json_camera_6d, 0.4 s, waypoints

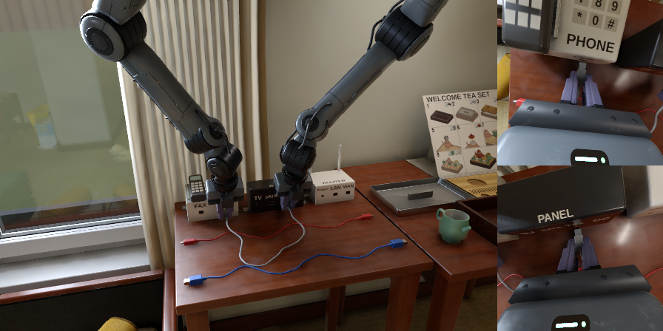R 114 111 1025, -5 65 75, 98 -11 16, 15. L -67 133 994, -4 69 72, 98 -11 16, 15. Base. Camera 545, -4 -92 -39
{"right": {"position": [0.114, 0.111, 1.025], "rotation": [-0.192, -0.748, 0.636, 0.980, -0.113, 0.164], "gripper": 0.015}, "left": {"position": [-0.067, 0.133, 0.994], "rotation": [-0.192, -0.711, 0.677, 0.981, -0.109, 0.163], "gripper": 0.015}, "base": [0.000, 0.000, 0.000]}

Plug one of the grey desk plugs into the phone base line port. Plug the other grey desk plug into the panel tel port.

{"right": {"position": [0.110, 0.105, 1.040], "rotation": [-0.193, -0.747, 0.636, 0.980, -0.114, 0.164], "gripper": 0.000}, "left": {"position": [-0.071, 0.127, 1.009], "rotation": [-0.192, -0.710, 0.678, 0.980, -0.109, 0.164], "gripper": 0.000}, "base": [0.000, 0.000, 0.001]}
